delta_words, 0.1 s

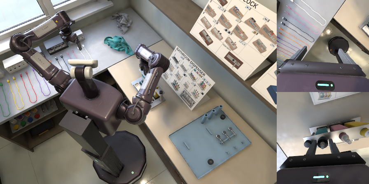R -17 1249 931, 0 100 0, 41 0 -91, 42. L -524 1011 1008, 0 100 0, 90 0 -44, 110. Base. Camera 2190, -5 86 52, 100 6 0

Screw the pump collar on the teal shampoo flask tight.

R left 1 close 40 L right 0 B500500500
